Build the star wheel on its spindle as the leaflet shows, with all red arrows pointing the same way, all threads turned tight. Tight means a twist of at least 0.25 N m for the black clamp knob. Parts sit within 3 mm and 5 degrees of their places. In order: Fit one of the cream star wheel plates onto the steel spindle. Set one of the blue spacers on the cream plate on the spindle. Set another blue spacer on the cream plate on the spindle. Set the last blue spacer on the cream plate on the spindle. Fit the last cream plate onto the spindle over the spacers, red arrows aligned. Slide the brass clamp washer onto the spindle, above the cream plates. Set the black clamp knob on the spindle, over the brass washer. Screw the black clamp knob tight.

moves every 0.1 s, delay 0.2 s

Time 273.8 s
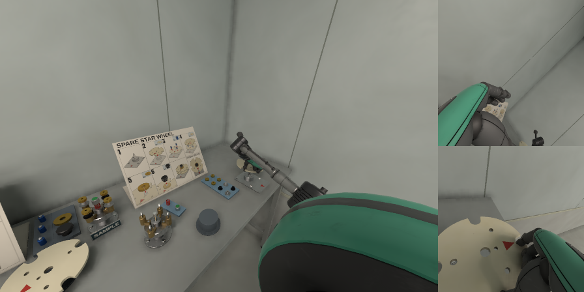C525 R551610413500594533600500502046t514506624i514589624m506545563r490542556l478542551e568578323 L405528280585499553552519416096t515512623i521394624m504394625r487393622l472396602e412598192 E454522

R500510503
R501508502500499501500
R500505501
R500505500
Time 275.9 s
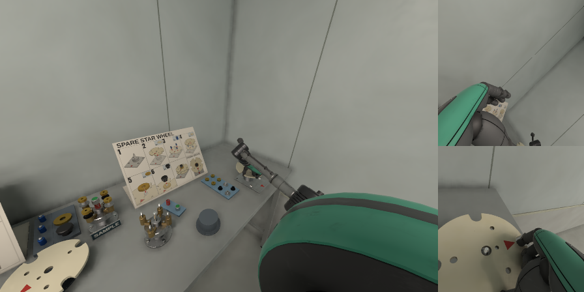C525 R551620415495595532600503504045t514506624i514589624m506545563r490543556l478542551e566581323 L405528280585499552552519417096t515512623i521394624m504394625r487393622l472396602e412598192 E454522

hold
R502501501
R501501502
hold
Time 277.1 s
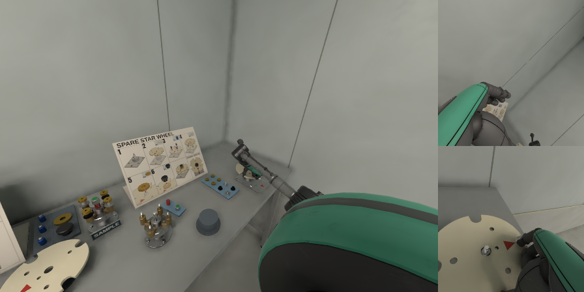C525 R551621415495595532600503505046t514506624i513588624m506545563r490543556l478542551e566581322 L405528280585499552552519417096t515512623i521394624m504394625r487393622l472396602e412598193 E454522

R501512500
R500512500
R501512500500501500500
R501515500
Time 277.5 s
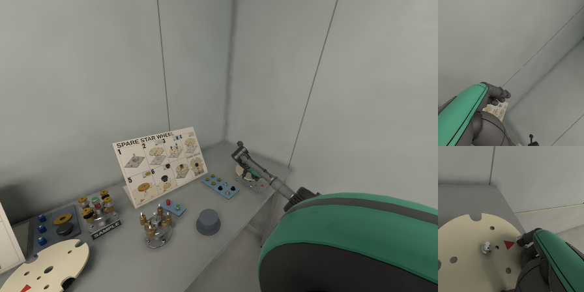C525 R551625415495595532600503505045t514506624i514588624m506545563r490543556l478542551e566582322 L405528280585499553552519417096t515512623i521394624m504394625r487393622l472396602e412598193 E454522

R501515500
R501515500
R501514500
R501516500
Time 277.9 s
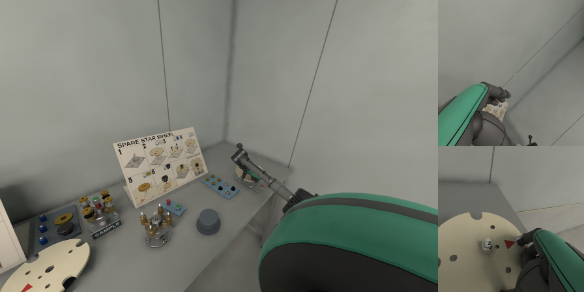C525 R552627416496594533600503504044t516507624i514587624m506545563r490543556l478542551e565583322 L405528280585498553552519417096t515512623i521394624m504394625r487393622l472396602e413598193 E454522

hold
hold
hold
R501507500e502499501
R501500500
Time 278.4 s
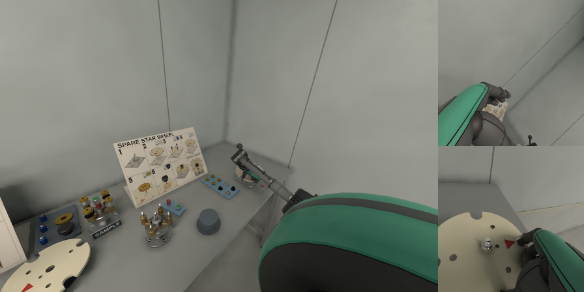C524 R552627416496594533600503505044t517507624i515587624m506545563r490543556l478542551e565583323 L405528280585498553552519417096t515512623i521394624m504394625r487393622l472396602e413599193 E454522

R501498500497500500500
R501497499495500500500
R501496499493500500500
R500496499493500500500
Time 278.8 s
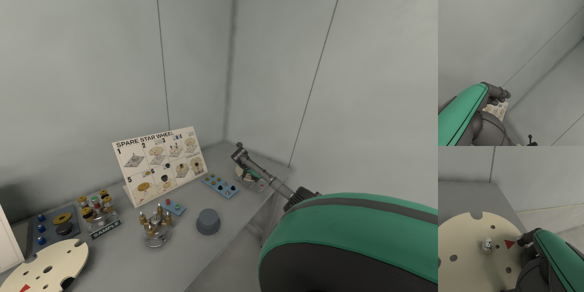C525 R551626415496596529600503505044t515507624i514587624m506545563r490543556l478542551e565581322 L405527280585499552552519416096t515512623i521394624m504394625r487393622l472396602e412598192 E454522

R500497499494500500500
R501498500496500500500
R501498500498500500500
hold
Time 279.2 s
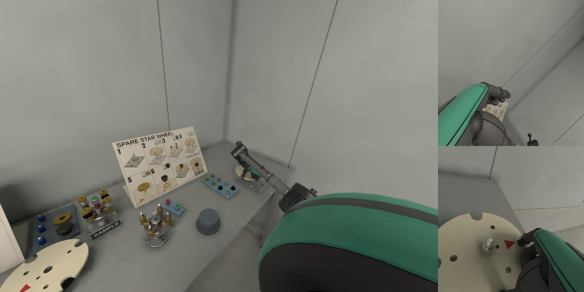C525 R551625414496598521600503505044t516507624i514587624m506545563r490543556l478542551e562580325 L405527280585499553552519416096t515512623i521394624m504394625r487393622l472396602e412598192 E454522

hold
hold
R501500499
R501501499
R500503499
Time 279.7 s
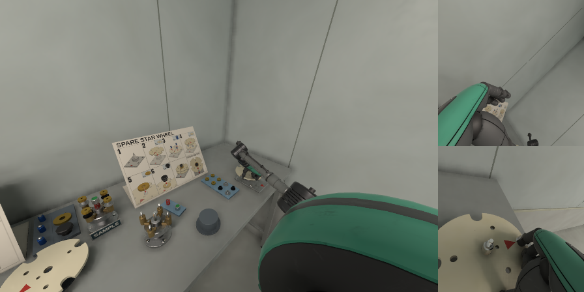C525 R552625414496598520600503505044t516507624i514587624m506545563r490543556l478542551e562580325 L405528280585499552552519416096t515512623i521394624m504394625r487393622l472396602e412598192 E454522

R500504499
R501505499
R501506500
R501506500501501500500
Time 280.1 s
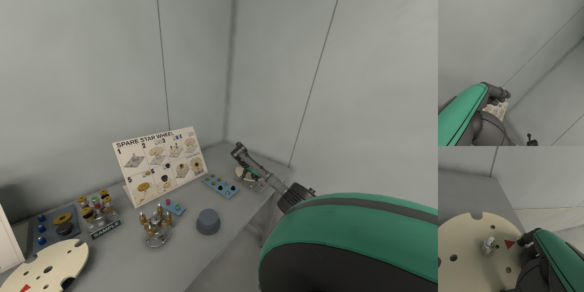C525 R551627414496598520600503505044t516507624i514587624m506545563r490543556l478542551e562580325 L405528280585499552552519416096t515512623i521394624m504394625r487393622l472396602e412598192 E454522

R500505499
R500504499502500500500
R501504499
R501504499
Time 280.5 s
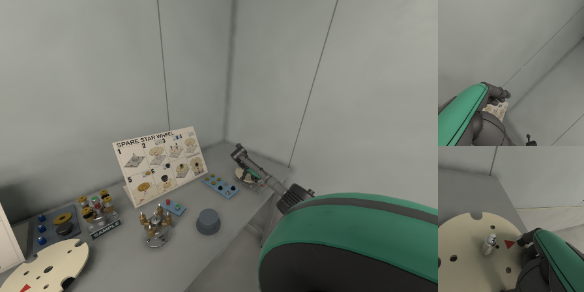C525 R552629414496598521600503505044t515507624i514587624m506545563r490543556l478542551e561581324 L405528280585499552552519416096t515512623i521394624m504394625r487393622l472396602e412598192 E454522

R501503499501500501500
R500503499
hold
R501502499501501500500
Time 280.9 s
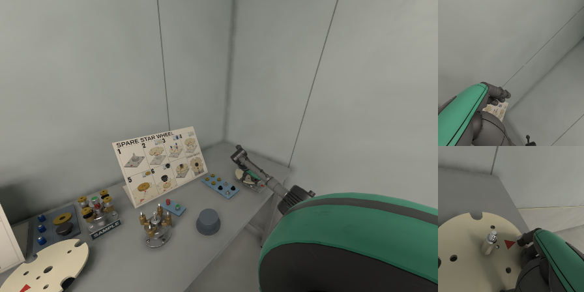C525 R552630415495597523600503506044t515507624i514587624m506545563r490543556l478542551e562582323 L405528280585499552552519416096t515512623i521394624m504394625r487393622l472396602e412598192 E454522

hold
R500499500500500500500
hold
hold
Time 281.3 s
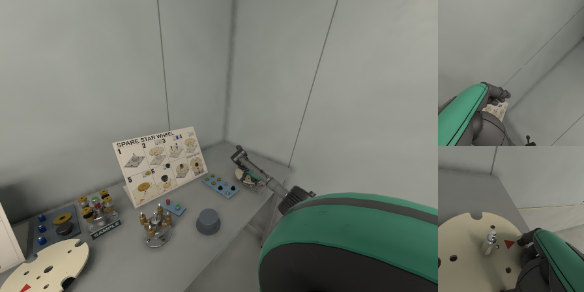C525 R552630415496597523600503505044t516507624i514587624m506545563r490543556l478542551e562582323 L405528280585499553552519417096t515512623i521394624m504394625r487393622l472396602e412598193 E454522

hold
hold
hold
R501501499t505541492i505461494
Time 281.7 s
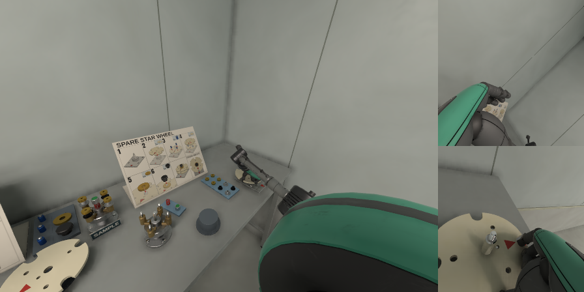C525 R551630415496597523600503506044t516507624i514587624m506545563r490543556l478542551e562582324 L405528280585499552552519416096t515512623i521394624m504394625r487393622l472396602e412598192 E454522

Rt502519499i502482500
R501500500500501500500t499500500i499500500
R500500500t499499500i498501500
Ri499501500
Rt501500500i500501500
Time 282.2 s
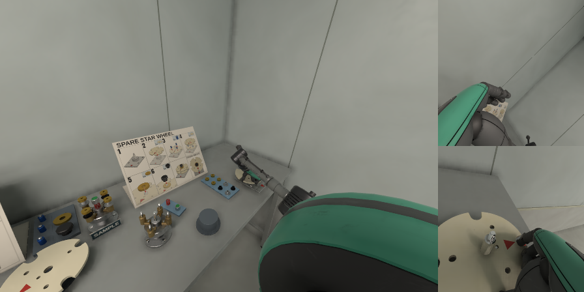C525 R552630415496597523600503505048t516503624i514589624m506545563r490543556l478542551e562582324 L405527280585499552552519417096t515512623i521394624m504394625r487393622l472396602e412598193 E454522

Rt500499500i500502500
Rt499493500i500507501m500499505r500498503l500499504
R500500500t499488500i501510501r500497504l500499503
Ri501510501m500499510r500498506l501498506
Rt500496500i501504500m500500509l500500503
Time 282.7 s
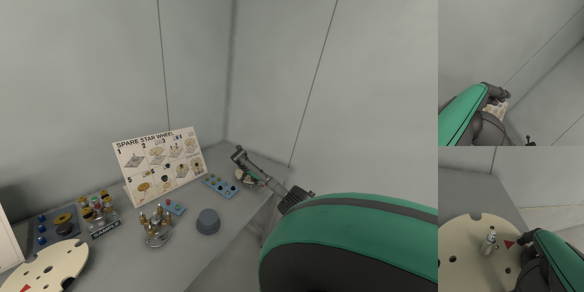C525 R552630415496597523600503505056t515499624i514596624m506544565r490542558l478541552e562582324 L405528280585499552552519417096t515512623i521394624m504394625r487393622l472396602e412598192 E454522

Ri500499501m500501508l500501503
Rt500502501i500498501m500501507r500500502l500500502
R500498499i500498501r500500502
R501494498r500500502
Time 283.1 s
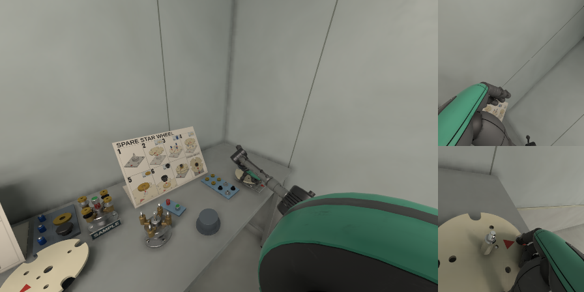C525 R552630415496597523600503505066t515492624i515603625m506544575r490541563l478541557e562582324 L405528280585499552552519417096t515512623i521394624m504394625r487393622l472396602e412598193 E454522

R501490496t500504501i500497501m500500498r500500502l501499502
R501486495t500511502i500490502m500500496r501500500l501500500
R500478495t500519503i500482503r500500497l501500498
R498466497500499500500t500520502i501481503m500499497
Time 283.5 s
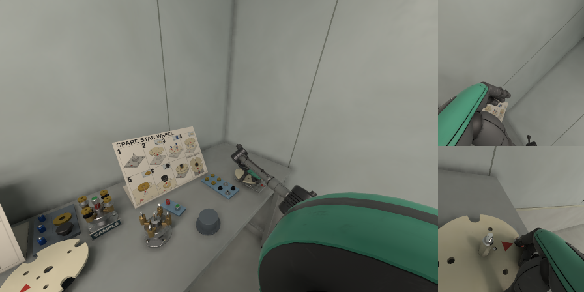C525 R552628413496597523600503505063t515494625i515600626m506544578r490540565l478539559e564581323 L405528280585499552552519416096t515512623i521394624m504394625r487393622l472396602e412598192 E454522

R489456494504497499500t499513502i500489502m500500497r500500497l501500497
R477448489510494499500t498491498i499508498m500500499r500500499l501500500
R465450483516491498500r500500502l500499503
R457456481520489497500m500500501r500499503e516498493
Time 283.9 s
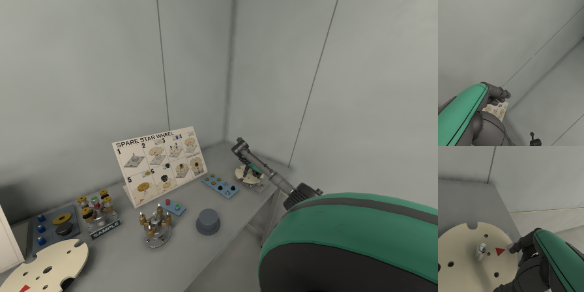C525 R549614411496596526600502508038t515511628i516584629m506544573r490540562l479540556e568579323 L405528280585499552552519416096t515512623i521394624m504394625r487393622l472396602e412598192 E454522

R451465479522487497500r500500502l500500502e512499494
R448470479522485498500r500500502l500500501
R445474478520484498500
R444477478518484498500t500499500
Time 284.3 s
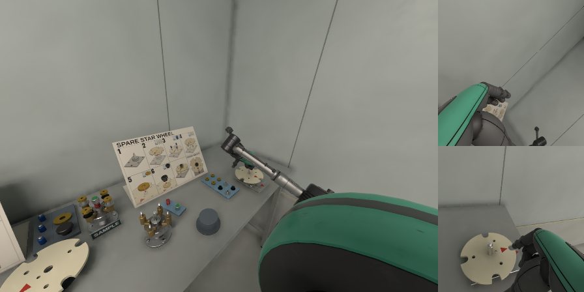C525 R532597405493586551597494523062t515494625i515599626m506544574r490540564l479539559e573578321 L405527280585499552552519416096t515512623i521394624m504394625r487393622l472396602e412598193 E454522

R443480478514484498500
R443482479511484498500e483505506
R442484479507483498500e478505507
R442484479505483497500e474506507
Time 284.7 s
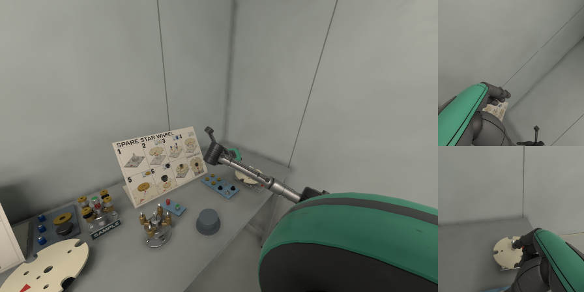C525 R509587396483573566590484541063t515493625i515599626m506544574r490540566l479539559e568581322 L405528280585499552552519416096t515512623i521394624m504394625r487393622l472396602e412598193 E454522

R442486478504483497500e471507507
R441488478504483497500e470507506
R441490478504483497500e469507504
R441491479504483497500e468505503
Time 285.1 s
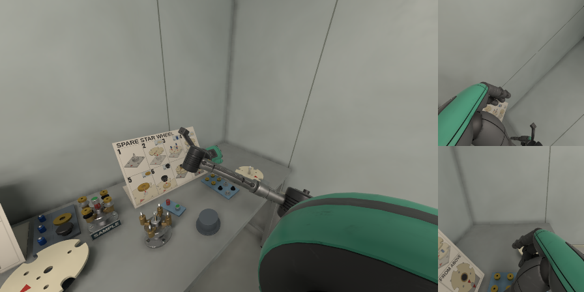C525 R485581388470569566577477559063t515493625i515599626m506544574r490540566l479539559e556583325 L405528280585499552552519416096t515512623i521394624m504394625r487393622l472396602e412598193 E454522

R441493479502483496500e466504503
R440494479500483495500e463502502
R440496479497483492500e459498502
R439497480493482489500e456494501
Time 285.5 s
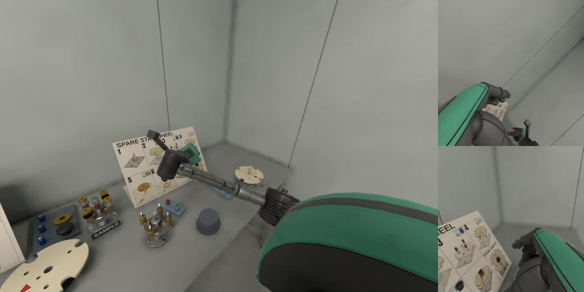C525 R461578379460569561560470574063t515493625i515599626m506544574r490540566l479539559e542585326 L405527280585499552552519416096t515512623i521394624m504394625r487393622l472396602e412598193 E454522

R439500480490482486500e451490500
R439503480488482484500e448486497
R443509482487484483500e449484494
R449514484487486484500e453484491
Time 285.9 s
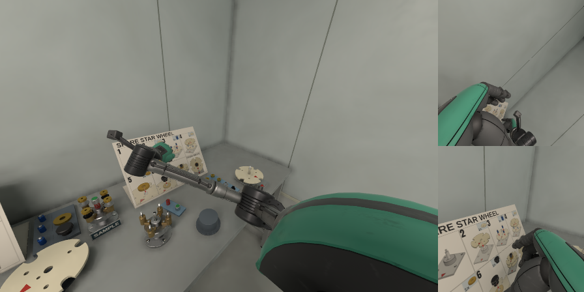C525 R436578370459580543536471589063t515493625i515599626m506544574r490540566l479539559e522581326 L405528280585499553552519417096t515512623i521394624m504394625r487393622l472396602e412598192 E454522

R464519488491490488500
R479522493495495494500
R493518498
hold
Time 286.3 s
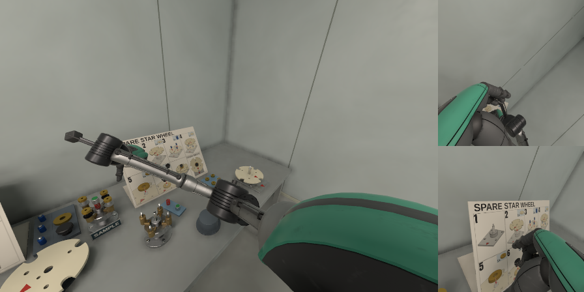C525 R419584364471592525515479597063t515493625i515599626m506544574r490540566l479539559e508577322 L405528280585499553552519417096t515512623i521394624m504394625r487393622l472396602e413598193 E454522

R501502500
hold
R500500500
hold
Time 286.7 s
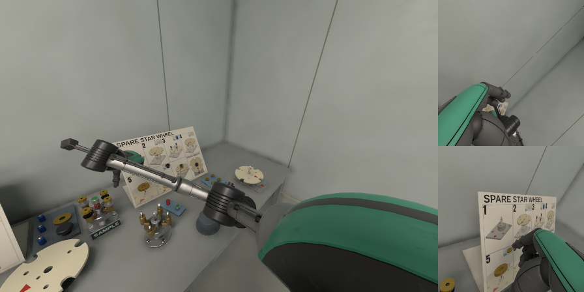C525 R417588363471593524515480597063t515493625i515599626m506544574r490540566l479539559e508578321 L405528280585499552552519416096t515512623i521394624m504394625r487393622l472396602e412598192 E454522

Re495512490
Re489522479
Re485526472
Re484522471
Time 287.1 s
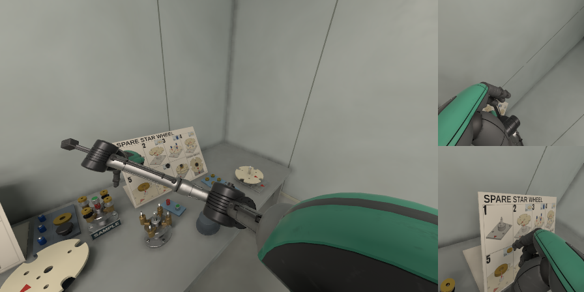C525 R417588363471593523514480597063t515493625i515599626m506544574r490540566l479539559e506582318 L405528280585499552552519416096t515512623i521394624m504394625r487393622l472396602e412598192 E454522

Re483520469
Re482517467
Re481514465
Re481510466
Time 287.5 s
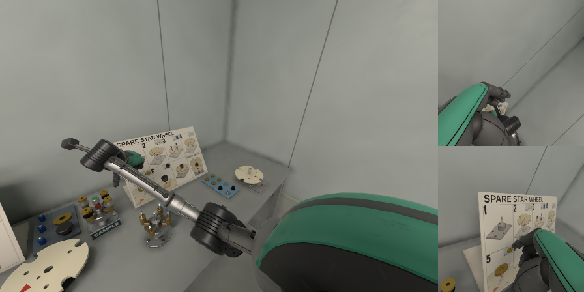C525 R417588363471593523514480597063t515493625i515599626m506544574r490540566l479539559e499590306 L405528280585499552552519416096t515512623i521394624m504394625r487393622l472396602e412598193 E454522

Re487506476
hold
hold
R500500500
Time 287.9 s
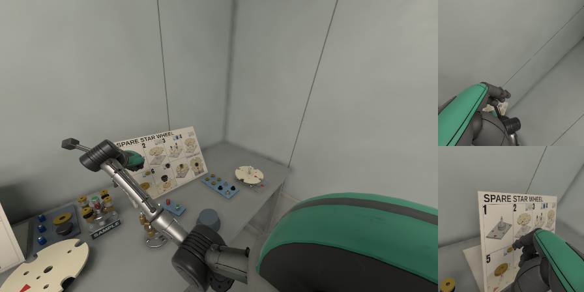C525 R417588363471593523514480597063t515493625i515599626m506544574r490540566l479539559e494593296 L405528280585499552552519416096t515512623i521394624m504394625r487393622l472396602e412598193 E454522

hold
hold
B501500506
B503499518
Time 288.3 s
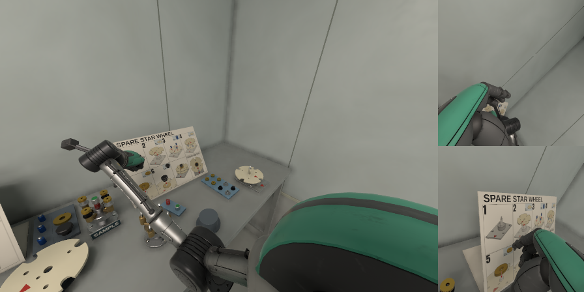C525 R417588363471593524515480597063t515493625i515599626m506544574r490540566l479539559e494593296 L405527280585499552552519416096t515512623i521394624m504394625r487393622l472396602e412598192 E454522

B505497535
B507496551
B510495564
B511495572
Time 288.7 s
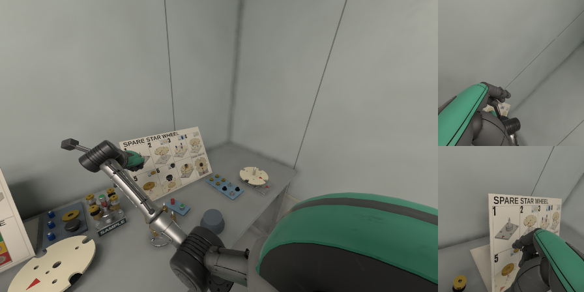C525 R417588363471593524515480597063t515493625i515599626m506544574r490540566l479539559e492593296 L405527280585499552552519417096t515512623i521394624m504394625r487393622l472396602e413598191 E454522

B511495575
B511495573
B510495566
B508496556
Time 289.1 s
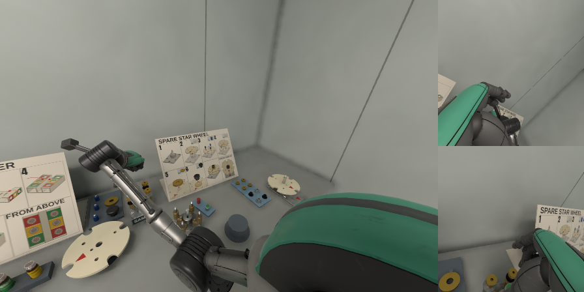C525 R417588363471593524515480597063t515493625i515599626m506544574r490540566l479539559e492593296 L405528280585499553552518416096t515512623i521394624m504394625r487393622l472396602e413598190 E454522

B506497542
B504498525
hold
hold
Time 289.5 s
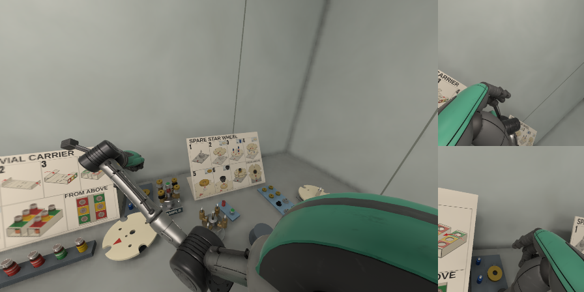C525 R417588363471593524515480597063t515493625i515599626m506544574r490540566l479539559e494593296 L405527280585499553552519417096t515512623i521394624m504394625r487393622l472396602e412598192 E454522

hold
hold
hold
hold
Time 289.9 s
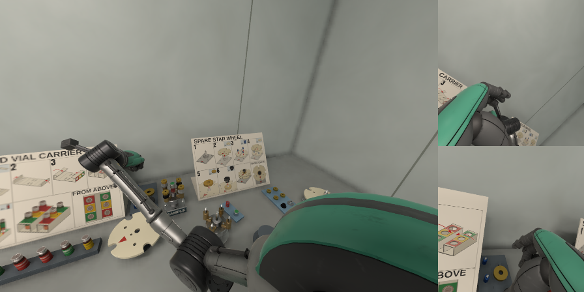C525 R417588363471593524515480597063t515493625i515599626m506544574r490540566l479539559e494593296 L405527280585499552552519417096t515512623i521394624m504394625r487393622l472396602e412598193 E454522

Ri501502500m500500501
Rt500499500i503503500m500500510
Rt500497499i505505499m499512532
Rt500496499i507505499m499541547
Rt500496499i506504499m500555539
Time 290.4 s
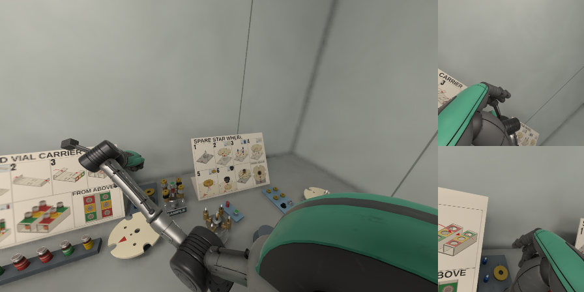C525 R417588363471593524515480597065t515492624i517601625m506543580r490540566l479539559e494593296 L405527280585499552552519416096t515512623i521394624m504394625r487393622l472396602e412598192 E454522

Rm501549519
Ri502501500m501528503
Rm501512500
hold
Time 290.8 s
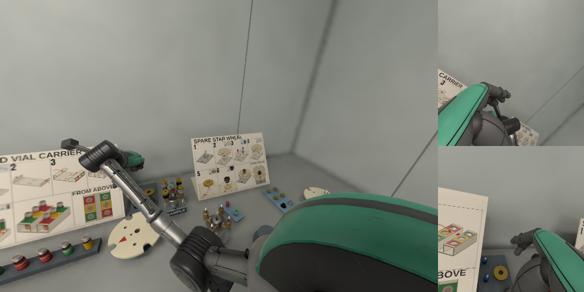C525 R417588363471593524515480597096t515488623i523605624m506599626r490540566l479539559e494593296 L405527280585499552552519416096t515512623i521394624m504394625r487393622l472396602e412598192 E454522

Rm500502500
R500500500498500498500t500509502i500495501m500495500
R499500501495500494500t500514501i500489500m500489499e496488511
R498508502491499489500t500515501i500489500m500489500e496480520
